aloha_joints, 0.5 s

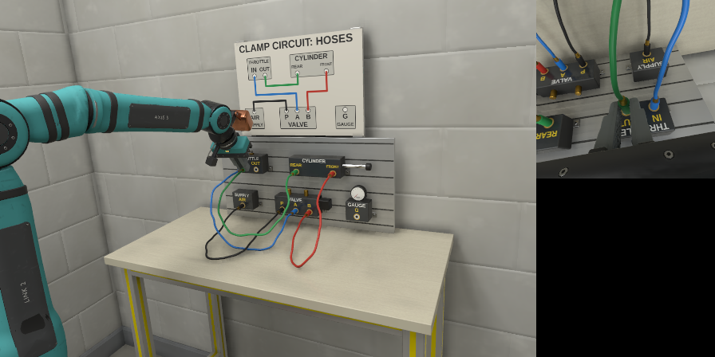R joints -8 -5 104 11 42 -20, 733 121 216, 59 22 -77, -37 93 -2, 12. Camera -77 -859 500, 66 71 -25, 72 -69 -7
[-0.135, -0.086, 1.822, 0.199, 0.740, -0.350, 0.11]

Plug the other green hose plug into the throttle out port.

[-0.144, -0.045, 1.807, 0.174, 0.713, -0.268, 0.00]
